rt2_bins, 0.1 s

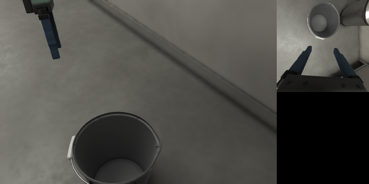R 261 364 583, -26 6 -96, -88 40 26, 70. Camera -311 536 974, 57 -43 -70, -61 -79 0

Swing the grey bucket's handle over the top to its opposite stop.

0 127 130 128 131 131 142 41
